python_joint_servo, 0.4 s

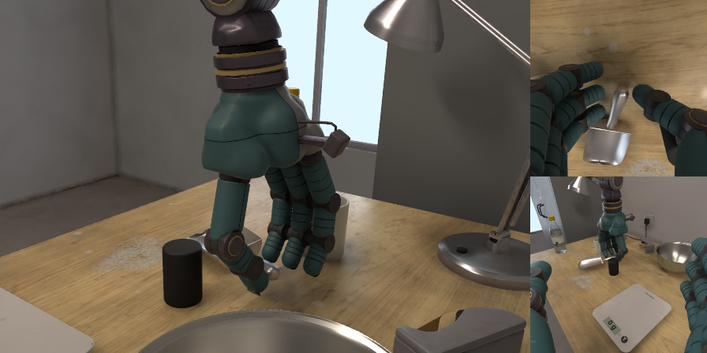R joints 39 48 3 121 92 68 -91, 670 -174 260, 65 76 -7, 76 -65 -3, 202, tips 0 -119 232, 37 116 235, 0 116 235, -37 116 235. L joints -10 86 -45 35 20 59 79, 962 210 43, 9 12 -99, -13 -98 -13, 41, tips 0 36 232, 37 -34 235, 0 -34 235, -37 -34 235. Torso joints 259. Camera 1271 -296 340, -52 80 -29, 83 55 3
right.servo_j([0.681, 0.836, 0.049, 2.114, 1.602, 1.190, -1.581])
right.gripper.move(0.202)
right.move_thumb(0.000, -0.119, 0.232)
right.move_index(0.037, 0.116, 0.235)
right.move_middle(0.000, 0.116, 0.235)
right.move_ring(-0.037, 0.116, 0.235)
left.servo_j([-0.182, 1.509, -0.780, 0.605, 0.357, 1.037, 1.378])
left.gripper.move(0.041)
left.move_thumb(0.000, 0.036, 0.232)
left.move_index(0.037, -0.034, 0.235)
left.move_middle(0.000, -0.034, 0.235)
left.move_ring(-0.037, -0.034, 0.235)
torso.move(0.259)

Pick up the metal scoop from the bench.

left.servo_j([-0.190, 1.504, -0.779, 0.640, 0.356, 1.016, 1.374])
left.gripper.move(0.042)
left.move_index(0.037, -0.033, 0.235)
left.move_middle(0.000, -0.033, 0.235)
left.move_ring(-0.037, -0.034, 0.234)
